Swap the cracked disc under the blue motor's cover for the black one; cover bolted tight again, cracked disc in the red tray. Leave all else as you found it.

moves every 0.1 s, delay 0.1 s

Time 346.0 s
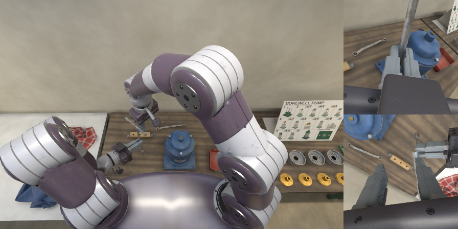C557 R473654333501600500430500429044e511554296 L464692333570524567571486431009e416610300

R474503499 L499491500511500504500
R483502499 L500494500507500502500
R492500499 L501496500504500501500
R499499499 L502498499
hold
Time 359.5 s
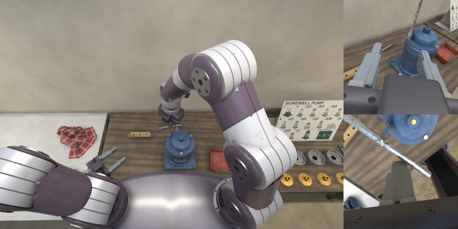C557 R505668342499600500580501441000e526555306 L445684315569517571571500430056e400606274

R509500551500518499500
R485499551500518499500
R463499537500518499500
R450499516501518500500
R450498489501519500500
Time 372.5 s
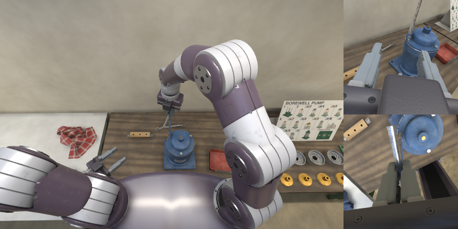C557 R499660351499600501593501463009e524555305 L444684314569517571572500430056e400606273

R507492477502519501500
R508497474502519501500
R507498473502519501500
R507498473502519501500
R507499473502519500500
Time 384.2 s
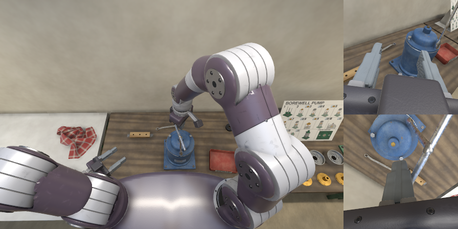C557 R508668337501600499436500423000e527554300 L444684314569517571572500430056e400606273

R498499446500519501500
R524499453499518501500
R543499467499518501500
R553500491499519501500
R551500515499519500500
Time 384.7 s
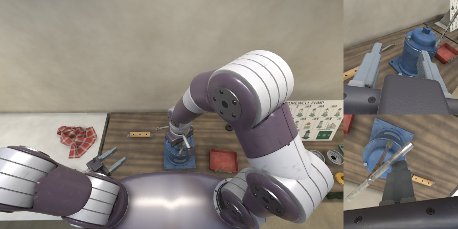C557 R513667315500600500413500451000e532548289 L444684315569517570571500430056e400606274

R537499537500518499500
R518499550500518499500
R492499551500518499500
R470500542500518499500
R454500521501518499500
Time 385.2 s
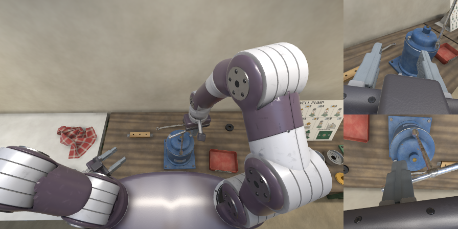C557 R521667335500600499401500483000e533553300 L444684315569517571572500430056e399606273

R448499498501519500500
R456498472501519501500
R472499454501518501500
R498499447500518501500
R522499450500518501500
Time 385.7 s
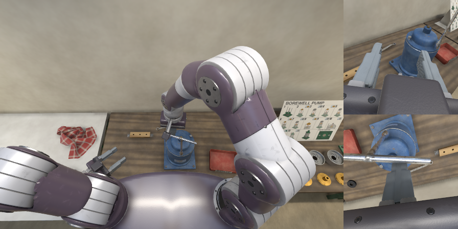C557 R501668326501600500401501517000e525552293 L445684314569517571572500430056e400606273

R542499467500518501500
R553500488499519501500
R551500514499519500500
R540500536499518500500
R517500549500518499500
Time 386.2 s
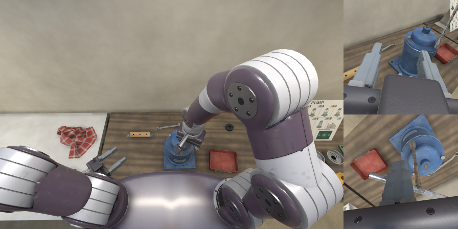C557 R522667320499600500413499549000e536549292 L444684315569517571572500430056e399606274

R494499553500518499500
R471499542500519499500
R455499524501519499500
R449499498501518500500
R454499475501518501500
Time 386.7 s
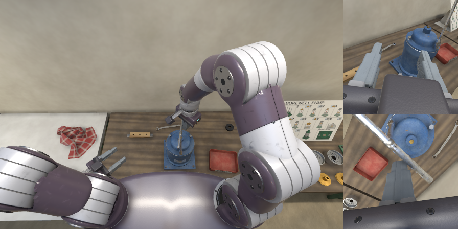C557 R511667338501600499434501575000e527554300 L444684314569517571572500430056e399606273

R473499456501518501500
R495499446500518501500
R521499451500519501500
R541499464500519501500
R552500487499518501500
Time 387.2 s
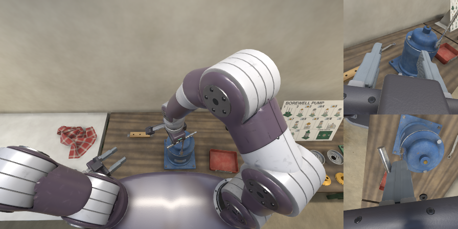C557 R507667318500600501462499593000e530549289 L445684315569517570571500430056e400606274

R552500509499518500500
R539500521499515499500
R523500523500510499500
R511499515500505499500
hold
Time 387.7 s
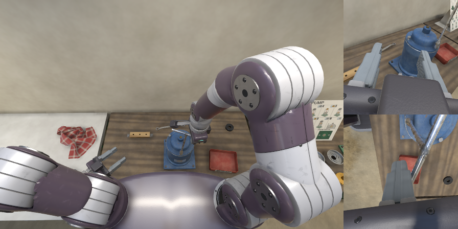C557 R525667323499600500487500599000e537548292 L444684315569517571572500430056e399606273

hold
hold
hold
R501500500
hold
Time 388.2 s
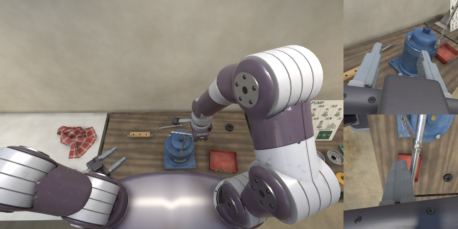C557 R526667323500600500488500599000e537548292 L444684315569517571572500430056e399606274

R501494499500500500540
R500484496500500500540
R493478500500500500526
R482481509
R477487515
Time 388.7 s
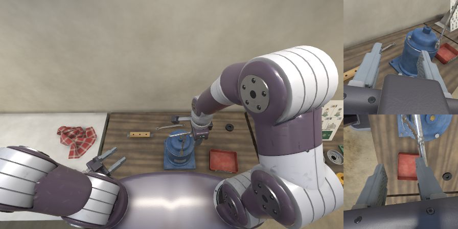C557 R523661324500600500488500599044e537546288 L444684315569517571572500430056e399606274

R479494515
R485497512
hold
hold
hold
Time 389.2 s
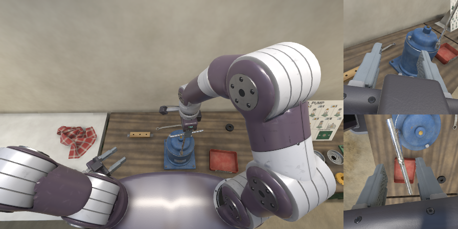C557 R515658329501600499488501599044e534546290 L444684314569517571572500430056e400606273

hold
hold
R500504500499497502500
R501509501498495503500
R501514500498495503500
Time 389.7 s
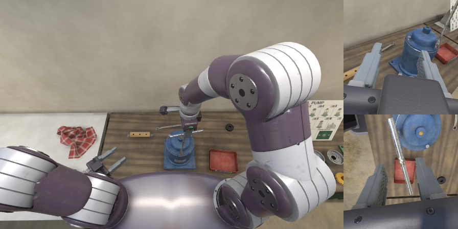C557 R515659329499600499485501599044e534547292 L444684315569517571572500430056e400606274

R501517500498496503500
R501518499
R501516499
R501510499
R501503499
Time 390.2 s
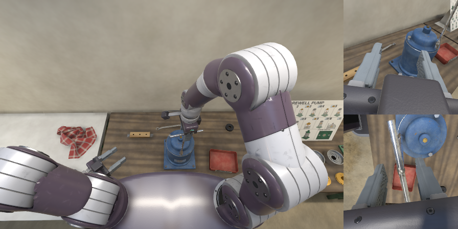C557 R515668329496600496480503598044e532552298 L444684315569517571572500430056e399606274

hold
hold
hold
hold
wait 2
R502499499
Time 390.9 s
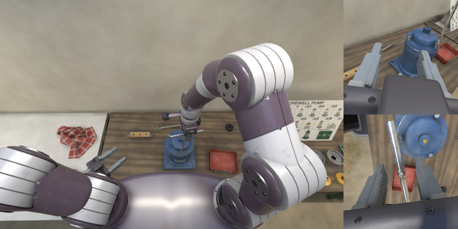C557 R515668329496600496480503598044e532552298 L444684315569517571572500430056e399606274

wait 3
R501500500500500500460
R501500500500500500460
R501500499500500500470
hold
R500499498501500500500
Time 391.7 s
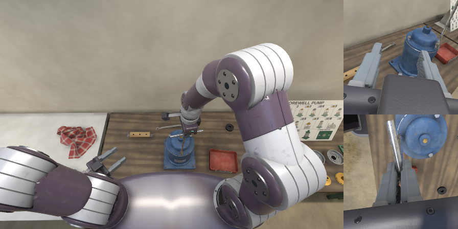C557 R515668329496600496481503598009e532552298 L444684315569517571572500430056e399606274

R498499496502500499500
R496499495503500498500
R496499494503500498500
R497499495502488498500
R499499498500467499500
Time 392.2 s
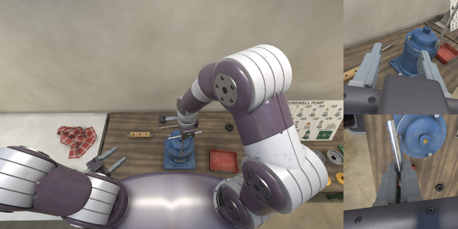C557 R513668327500600500479500598009e531551296 L444684315569517571572500430056e400606274

R501499499499452500500
R502499500500447501500
R501499499500446500500
R501499499500446500500
R501499499500446500500
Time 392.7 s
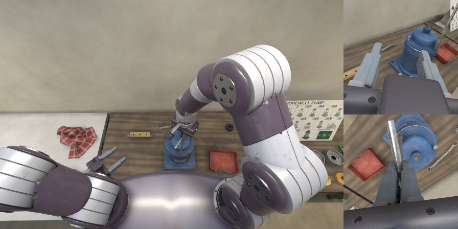C557 R513668327500600500411500546009e530551295 L444684315569517571572500430056e399606274

R501499499500445500500
R501499499500445500500
R502499500500446500500
R502499500500446500500
R501499499501445500500
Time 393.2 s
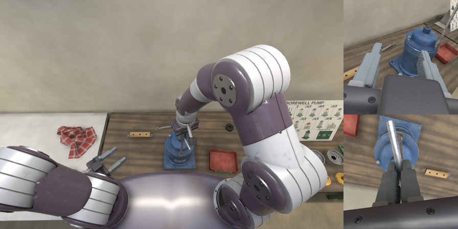C557 R513668327500600499412499452009e530551296 L444684315569517571572500430056e399606274

R501499499501445500500
R501499500501446500500
R501499500500446500500
R501499500500446500500
R502499499500458500500
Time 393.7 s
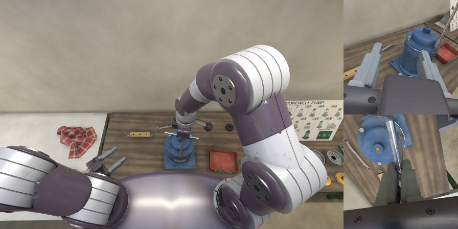C557 R513668327500600499493499400009e530551296 L444684315569517571572500430056e399606274

R502499499501479500500
hold
R501499499500499500500
hold
hold
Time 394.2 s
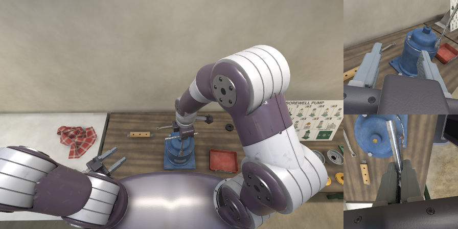C557 R513668327501600500521500402009e530551295 L444684315569517571572500430056e399606274

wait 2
R502499499
R502493499
R502486499
R502481499500501500500
R504478501500503501500
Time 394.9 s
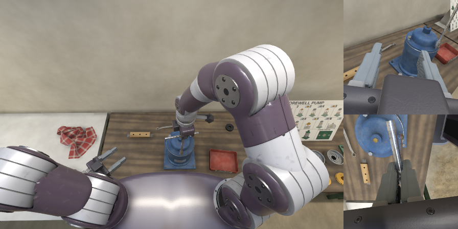C557 R513665327501600500521499402009e531549292 L444684315569517571572500430056e400606273

R512477506500507503500
R522477513500512504500
R532485521500516505500
R537494526500518506500
R538499528501518506500
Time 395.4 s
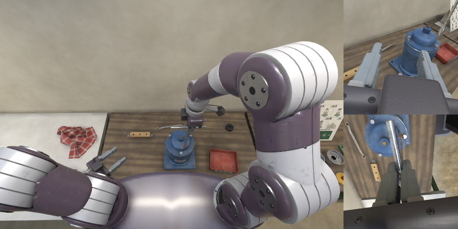C557 R523656333493600499502500400009e541546291 L444684315569517571572500430056e400606274

R536500527501518506500
R532501525501518506500
R529503523502519506500
R526507521503519505500
R523511517502517505500
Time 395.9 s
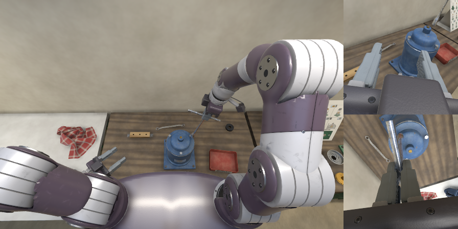C557 R539657347482598506469500405009e549549298 L444684315569517571572500430056e399606273

R515518509501512504500
R508522501501507502500
R503515498
hold
hold
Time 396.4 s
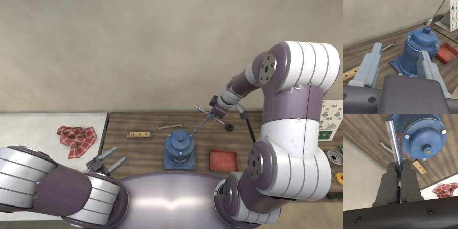C557 R544665350479597510455500411009e552553302 L444684314569517571572500430056e399606273

hold
hold
hold
R496500495500502501500
R492501491
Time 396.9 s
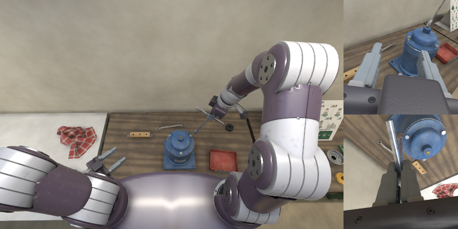C557 R543665349479597510454499411009e552553302 L444684314569517571572500430056e399606273

R491501488501502501500
R493502489500502501500
R496503493
R499504497
R501505500
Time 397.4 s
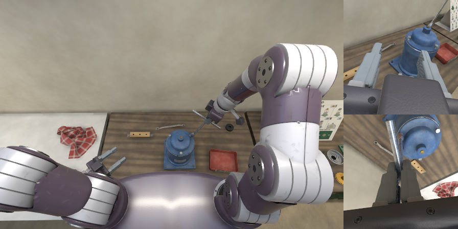C557 R540667346478597511452499412009e550553301 L444684315569517571572500430056e399606274

R501505500
hold
hold
hold
R501500499500500500500
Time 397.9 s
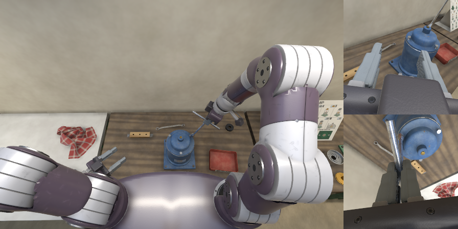C557 R540668346478597511452499412009e550554302 L444684315569517571572500430056e399606274

hold
hold
R500499500
R498498500
R497498501
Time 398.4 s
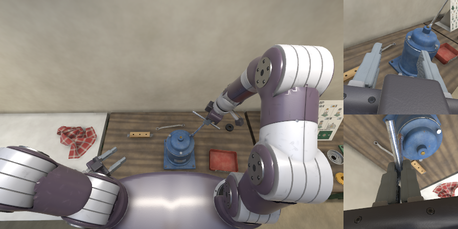C557 R540668346479597511452499412009e550554302 L444684315569517571572500430056e399606274

R496498502
R495498502
R495498502
R497498501500503501500
R499498501499505501500
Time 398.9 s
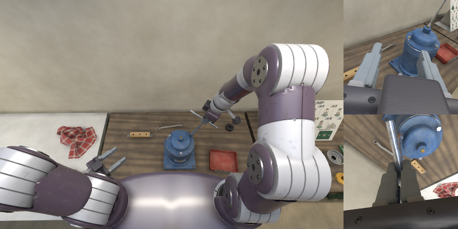C557 R538668347479597511450499413009e549554303 L444684315569517571572500430056e399606274

R495498503499499498500
R490497505499492495500
R486497507497497493500
R484497508495505492500
R485498508496503493500
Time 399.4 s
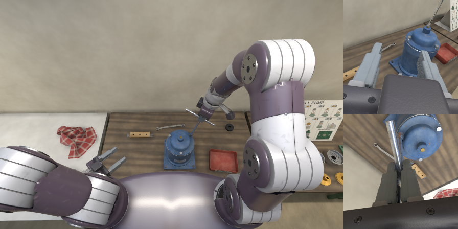C557 R532667350489599505451499413009e543554306 L444684315569517571572500430056e399606273

R488499506498497494500
R492500504498497496500
R496500502499501497500
R498501500499502498500
R499501500499501498500
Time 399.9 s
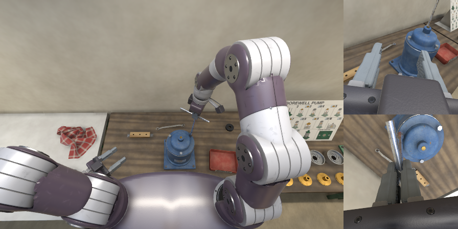C557 R528668353498600501451500413009e538556309 L444684315569517571572500430056e399606273

hold
R501500499499497499500
R502499498500486499500
R502499498500476499500
R502498498500481499500
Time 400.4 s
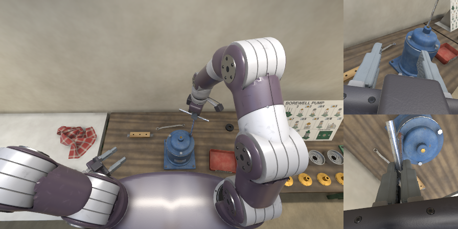C557 R528669353499600500463500407009e537556310 L444684314569517571572500430056e399606273

hold
hold
hold
R502499499500477499500
R502499499500454499500
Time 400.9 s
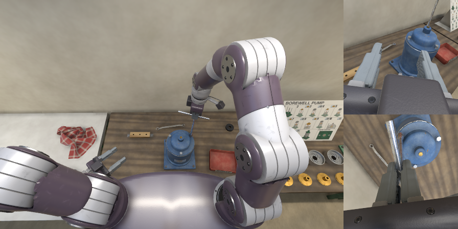C557 R528668353500600500486500401009e537556310 L444684315569517571572500430056e399606273

R502499498500443499500
R502499498500447499500
R502499499500466500500
R502499499500487500500
R501499499
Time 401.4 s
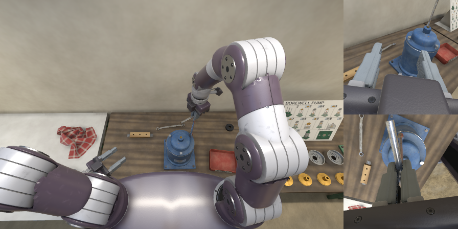C557 R528668353500600499554500416009e537557310 L444684315569517571572500430056e399606273

hold
hold
hold
R502499499500500500513
hold
hold
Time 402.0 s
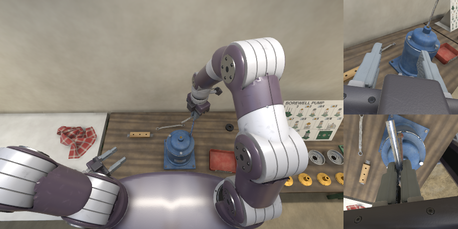C557 R528668353500600499554500416022e537557310 L444684315569517571572500430056e399606273

hold
R501493499
R501481499
R495477501501504500500
R485481505501511500500
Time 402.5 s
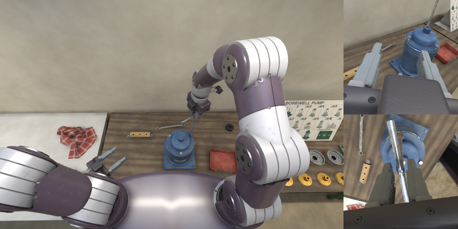C557 R528665353500600499554500416022e538555308 L444684314569517571572500430056e399606273

R476490508500517500500
R470499511499519500500
R475509510500518501500
R488518505500518501500
R499517501500514501500
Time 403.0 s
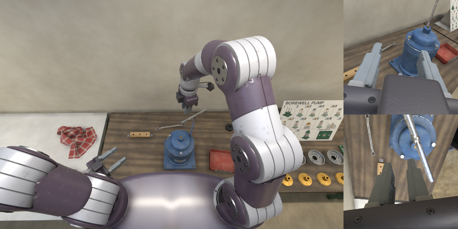C557 R516663358500600500526500404022e532557311 L444684314569517571572500430056e400606273

R503509498500507500500
R502501498501502500500
R501499498
hold
R500501492500504500478
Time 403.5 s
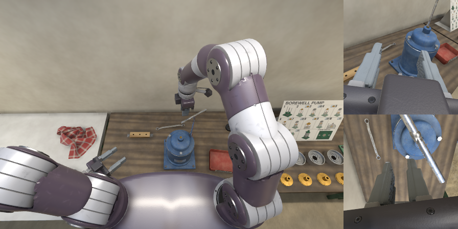C557 R515666358500600500516500401022e531559312 L444684315569517571572500430056e399606274

R499504480500511500500
R506504467500516501500
R521501457500518501500
R538499462500519500500
R551499479499519500500
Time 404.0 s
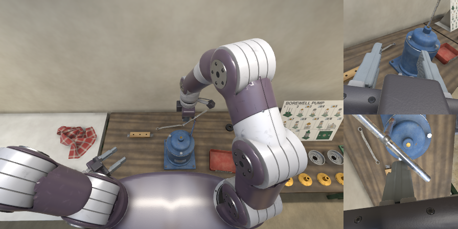C557 R521668343500600501493501400000e535553303 L444684314569517570571500430056e400606273

R552500505499519500500
R545500530499518499500
R526500546500518499500
R502499554500518499500
R478499547500518499500
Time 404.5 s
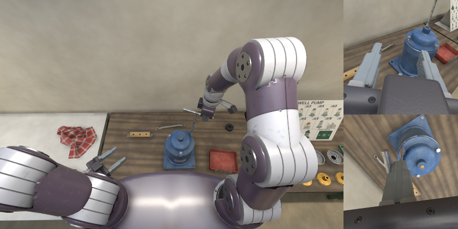C557 R539668351499600500463499407000e543555309 L444684315569517571572500430056e399606274

R458499531501518500500
R449499506501519500500
R451498481501519500500
R466498461501518500500
R487499448501518501500
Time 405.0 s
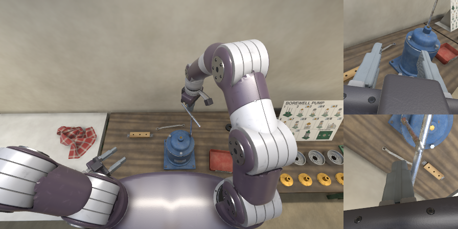C557 R518668359501600500432500427000e531559311 L444684314569517571572500430056e400606273

R512499448500518501500
R535499459499519501500
R549500480499519501500
R554500504499518500500
R545500527499518500500
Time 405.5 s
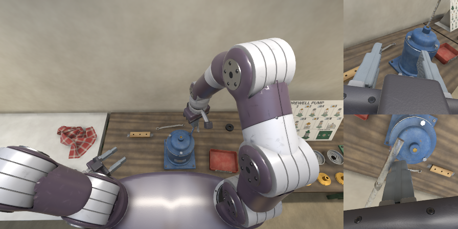C557 R530668342499600501411500454000e540552304 L444684315569517570571500430056e399606274

R528500545500518499500
R504499551500518499500
R479499548500518499500
R460499532501519500500
R448499508501519500500
